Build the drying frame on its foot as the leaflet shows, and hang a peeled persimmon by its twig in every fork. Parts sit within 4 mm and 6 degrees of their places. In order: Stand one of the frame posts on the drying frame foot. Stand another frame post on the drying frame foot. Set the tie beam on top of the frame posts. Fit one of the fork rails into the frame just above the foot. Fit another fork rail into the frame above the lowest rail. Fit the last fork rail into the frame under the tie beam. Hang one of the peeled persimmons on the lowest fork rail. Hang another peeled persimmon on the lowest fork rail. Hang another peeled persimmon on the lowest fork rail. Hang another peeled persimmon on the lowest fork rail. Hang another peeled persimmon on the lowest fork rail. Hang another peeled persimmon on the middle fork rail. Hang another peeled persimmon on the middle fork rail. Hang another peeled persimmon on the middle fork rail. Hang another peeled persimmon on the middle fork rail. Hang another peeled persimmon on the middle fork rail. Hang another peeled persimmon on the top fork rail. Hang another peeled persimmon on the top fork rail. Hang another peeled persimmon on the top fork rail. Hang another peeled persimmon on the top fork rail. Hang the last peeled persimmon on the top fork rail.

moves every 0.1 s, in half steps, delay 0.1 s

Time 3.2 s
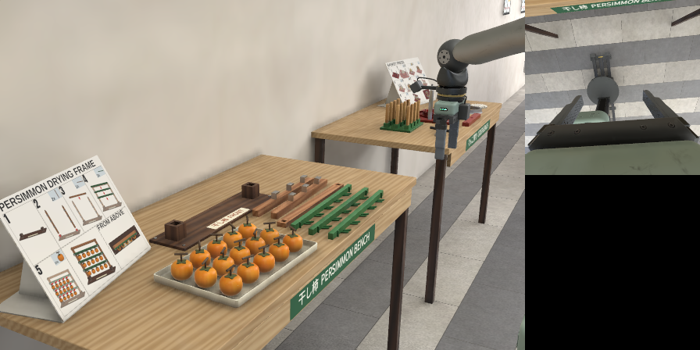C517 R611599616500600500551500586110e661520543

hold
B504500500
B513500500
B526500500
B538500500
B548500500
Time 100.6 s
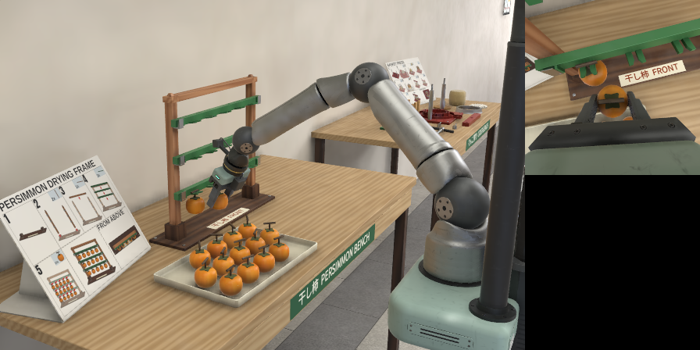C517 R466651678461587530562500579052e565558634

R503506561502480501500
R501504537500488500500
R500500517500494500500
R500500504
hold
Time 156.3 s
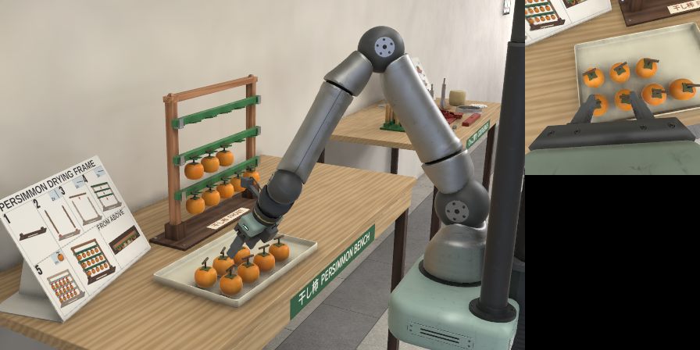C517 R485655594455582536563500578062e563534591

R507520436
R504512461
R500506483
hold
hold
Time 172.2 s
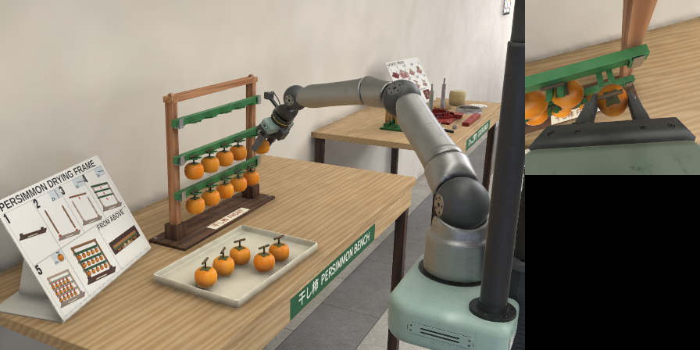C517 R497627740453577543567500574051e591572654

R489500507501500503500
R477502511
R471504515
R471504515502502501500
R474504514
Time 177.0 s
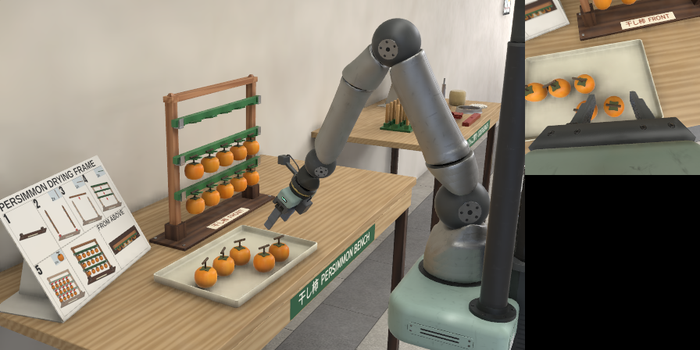C517 R507652633454581536561500580062e567529574

R498528414498498499500
R499520440
R497512463499498497500
R498506482
hold
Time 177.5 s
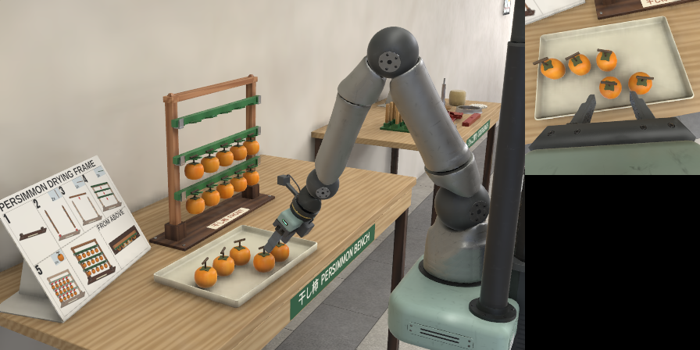C517 R506659614454582534559500580062e563532560

hold
R499504502
R489520507
R477538515
R470554523
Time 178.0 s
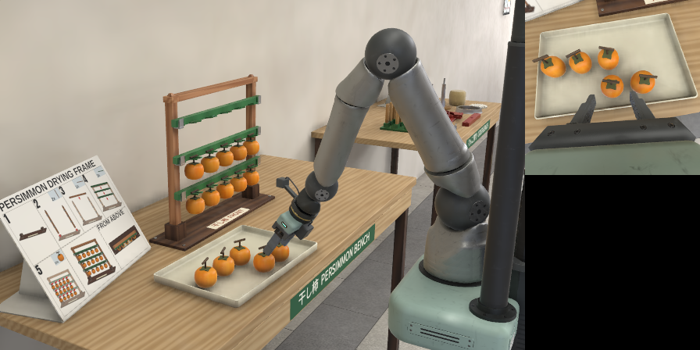C517 R505662614454582534559500581062e557536560

R470558523501500503500e424556504
R477544517e444544501
R486524510500500500497e471524504
R493510506500500500496
R496506500500500500500
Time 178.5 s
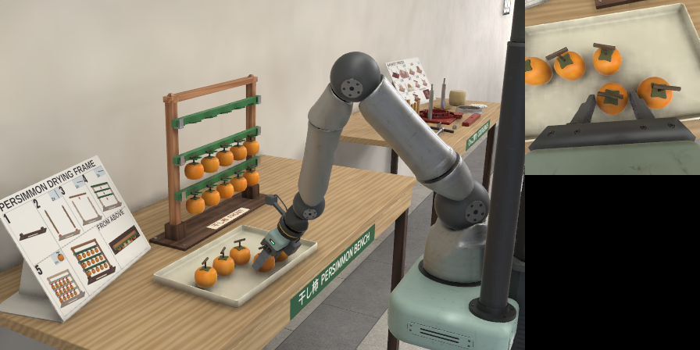C517 R499673619454582534559500581058e544545561

R500502500500500500497
hold
R500500500500500500497
hold
hold
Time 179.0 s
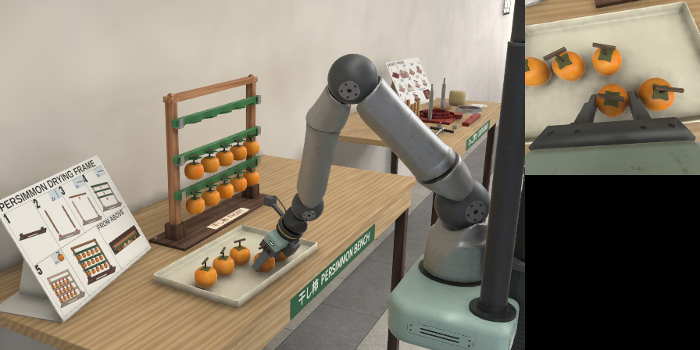C517 R498674619454582534559500581053e544545562

R500484500500500500497
R500464500
R499434502
R496412505
R491400514500498500500
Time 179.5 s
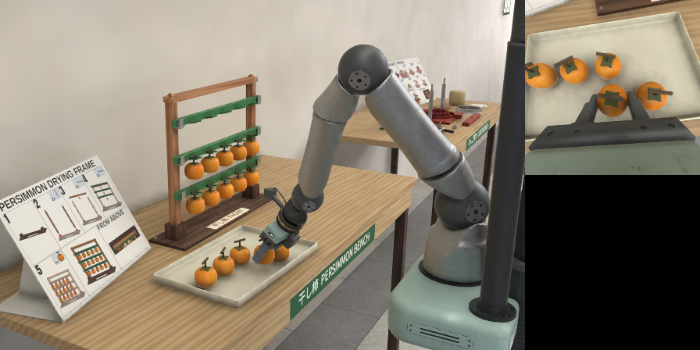C517 R498666619454582534559500581051e552539563

R482402521500496500500
R476404530500496500500
R472404534500494500500
R470406540500494500500
R466410545500492500500e545490545
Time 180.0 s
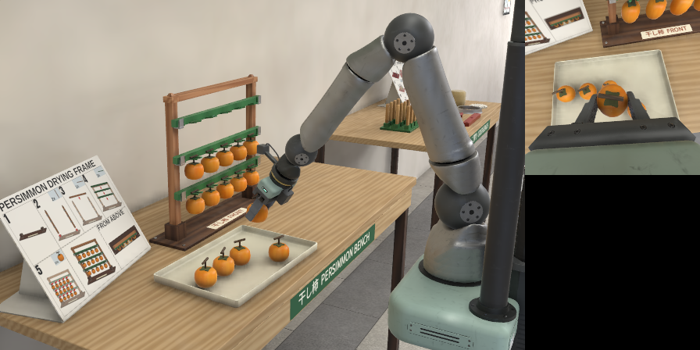C517 R493639625452582532556500583051e576526575

R460420549500492500500
R454430553500490500500
R452442561500490500500
R447448568499488502500
R441454572499488502500
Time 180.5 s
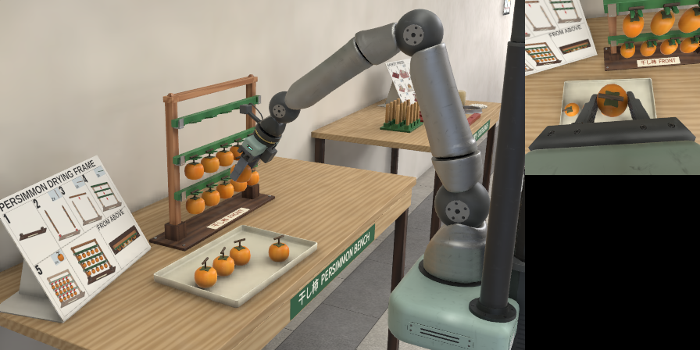C517 R482617640450582529549500587051e581525586

R440460576500488500500
R439462578500486500500
R440462580500486500500
R442464576501488503500
R445468567501490503500
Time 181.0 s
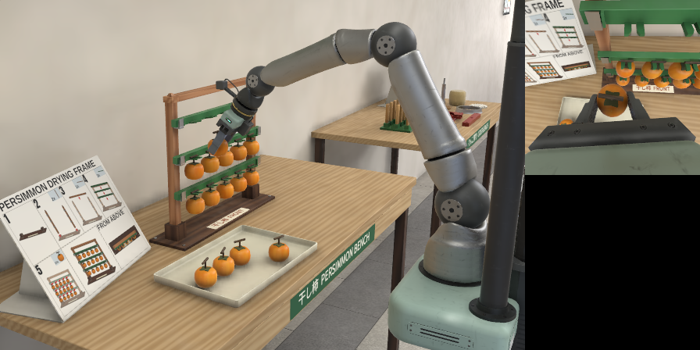C517 R466606661448582521538500593051e571533602

R460474551500492500500
R475484533
R489492513501498503500
R497496503
hold
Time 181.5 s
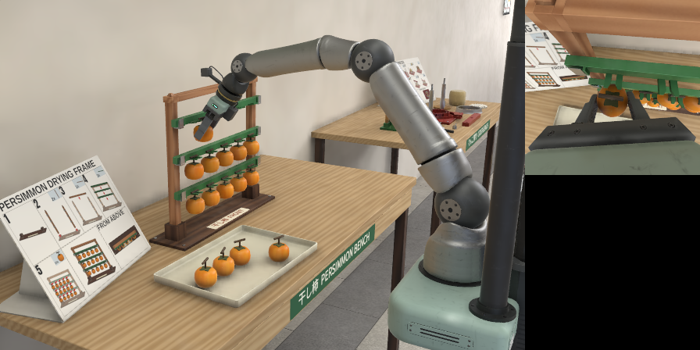C517 R456600673446582518532500595051e563542612

hold
R490502505
R479504511
R474506514
R475504514502500501500
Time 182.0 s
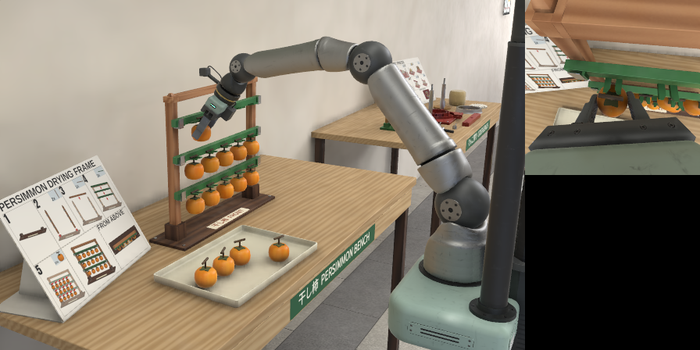C517 R453601675446582518532500595051e559545614

R478506513
R483506511
R492506505
R497504501
R499504502
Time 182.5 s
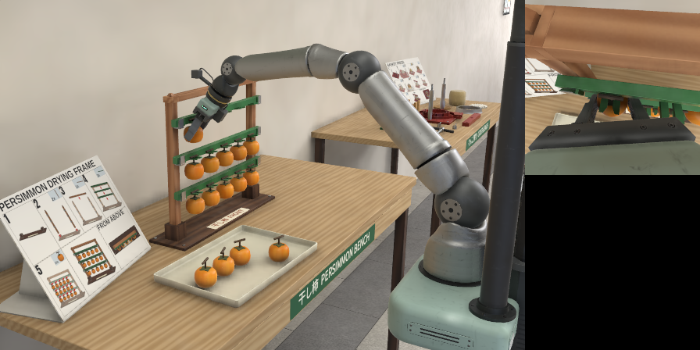C517 R449602677445582519532500595051e556549616

hold
R500500500
hold
R500500500500500500511
hold
hold
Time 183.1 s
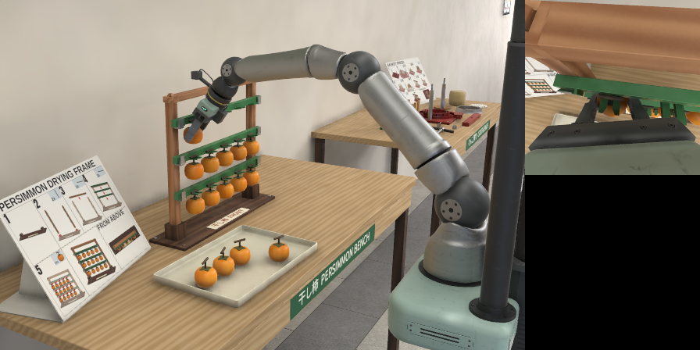C517 R449603677445582519532499595060e556549616

hold
hold
hold
R512482496
R525466490
R541464481500502500500
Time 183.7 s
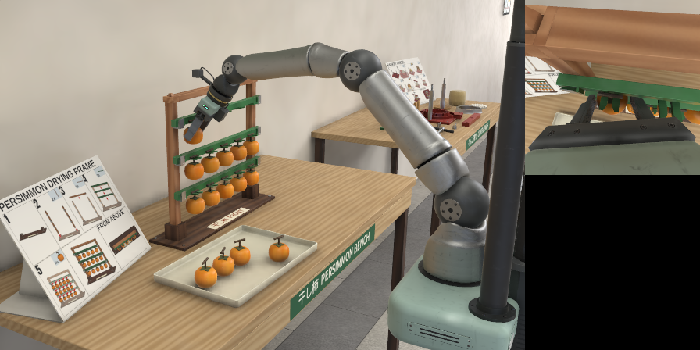C517 R451599676445581519532499595062e558547615

R553480473498506499500
R560516460499510497500
R562550455499514497500
R560566452497516497500
R563568451497516497500
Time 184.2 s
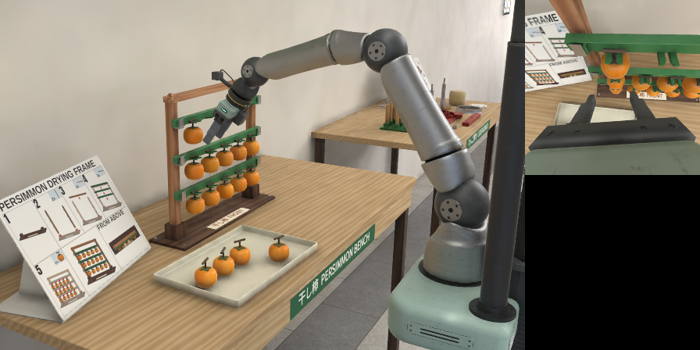C517 R467606666448582523542500591062e570534604

R563570451499514497500
R561568450499514497500
R562568453497516497500
R561568450497516497500
R561568450500516496500
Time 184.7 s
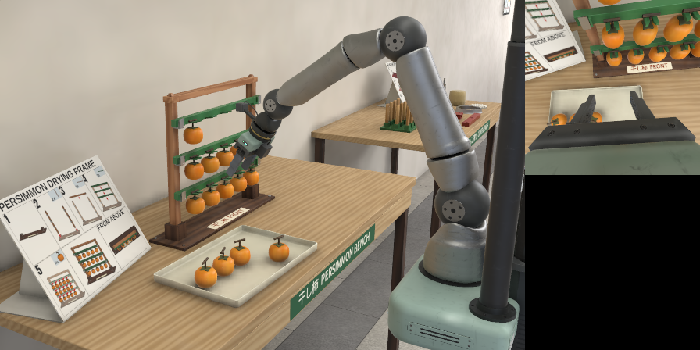C517 R483623653453584528553501585062e576529595

R561570450500516496500
R561570450497514497500
R562568453497514497500
R562568453499516497500
R561568450499516497500
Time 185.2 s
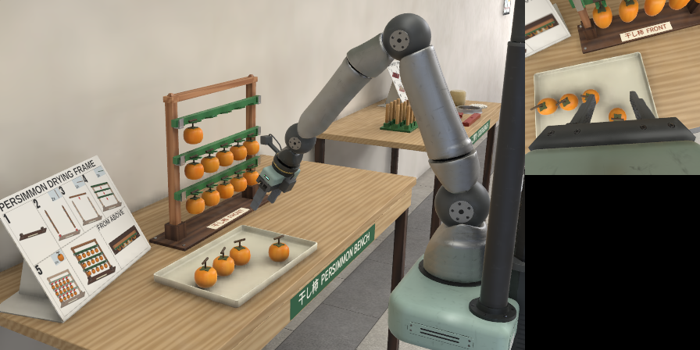C517 R500642640460585533565501576062e575527585

R560564454499516497500
R554560458499514497500
R540544468499510497500
R526528482499506497500
R512514492
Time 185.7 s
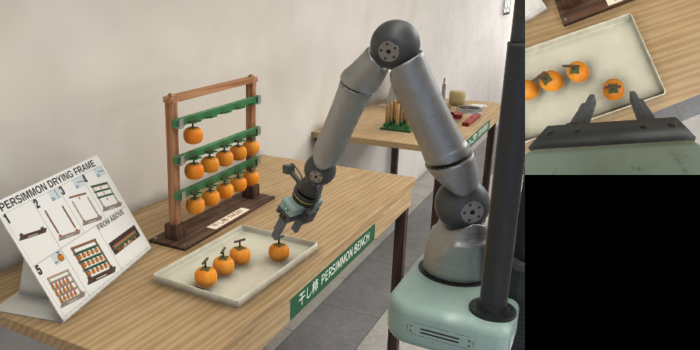C517 R514657629466586537574500567062e567529572

hold
hold
R493520508
R483542517
R476558523
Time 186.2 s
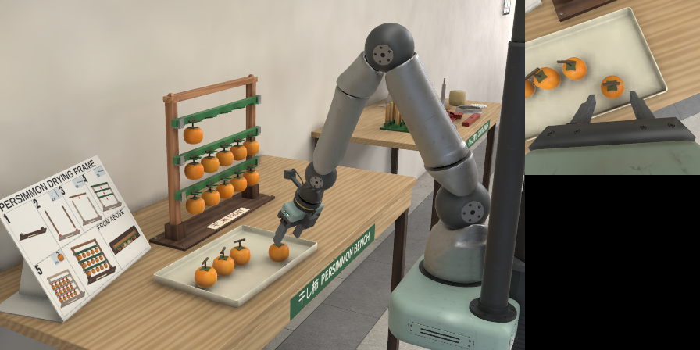C517 R513661629466587537574500567062e564531573

R476560525
R484546520
R491526512500500500497
R495510502500500500496
R497504501500500500497
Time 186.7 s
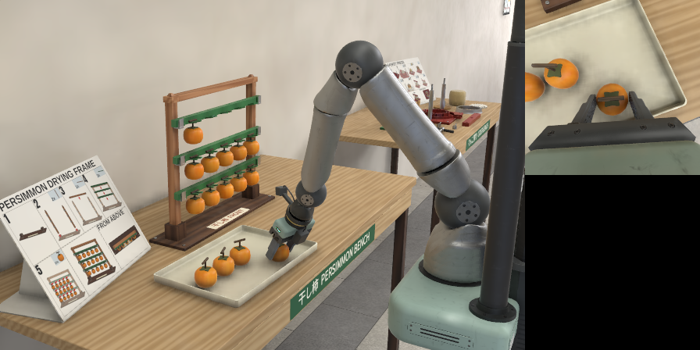C517 R509673634467587537574500567058e550540580

hold
R499500502500500500497
hold
R500500500
R500500500500500500497
hold
R500498500
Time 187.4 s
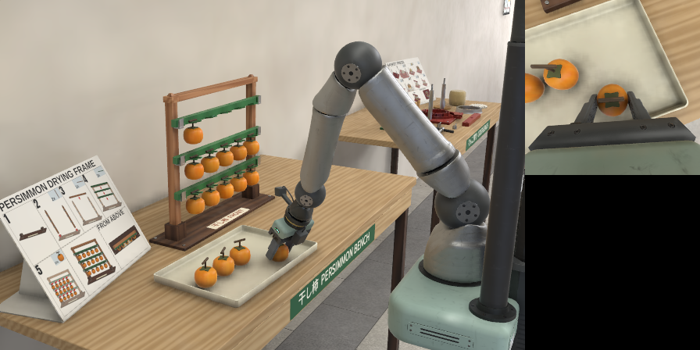C517 R508673634467587537574500567052e549541580

R500486500
R500468500500500500497
R499442502500500500508
R496420505
R487416519500496500508
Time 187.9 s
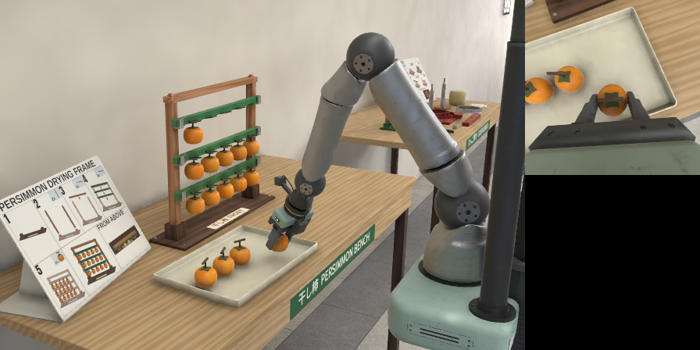C517 R508664635467587537574500567052e556536579

R474422535500494500500
R462428550500492500500
R455432558500492500500
R453436564500490500500
R451436563500490500500
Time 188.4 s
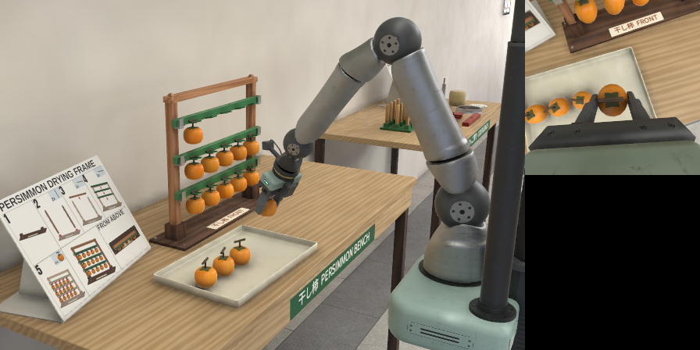C517 R499643647465587535570500572052e571529586

R451436563499490502500
R451436563499490502500
R453436564500490500500
R452436561502490501500
R452436561501490503500
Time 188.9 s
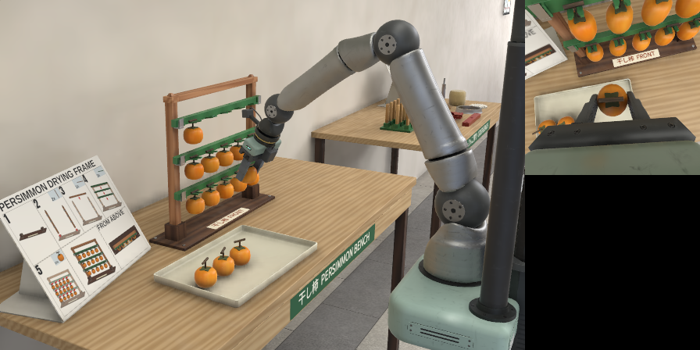C517 R486625664462587531562500578052e573531598

R453436564499490502500
R453436564500490500500
R452438561502490501500
R453440557501490503500
R458446555499492502500
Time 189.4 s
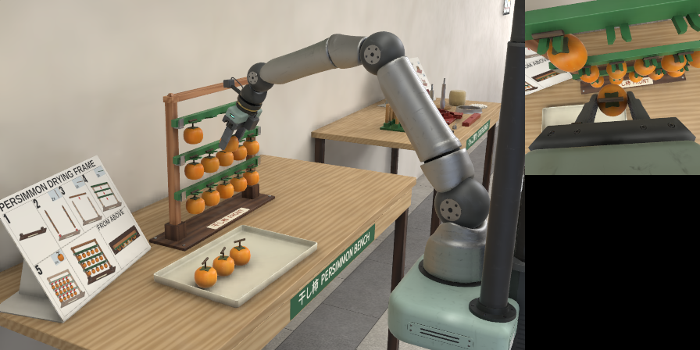C517 R472606683458587527553500585052e566540612

R469460542500494500500
R480474525502496501500
R491486512
hold
hold
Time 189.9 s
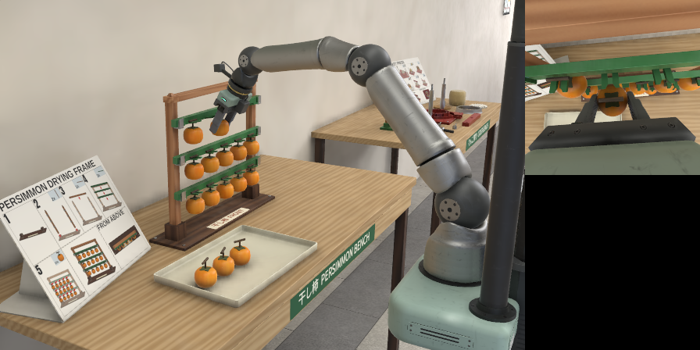C517 R467600689457587525551500586052e562546617

hold
R490502505
R479504511
R473506516
R473504516
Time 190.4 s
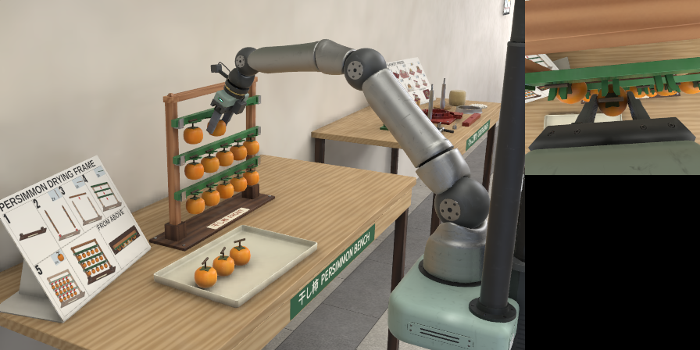C517 R464601691457587525551500586052e560548618

R475504514
R481506512
R489506507
R495506502
hold
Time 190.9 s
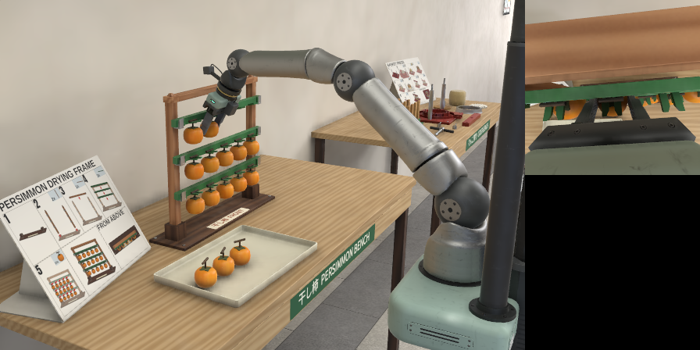C517 R459602694457587525551500586052e554555622

hold
hold
R500500500499500502510
hold
R500500500500500500500
hold
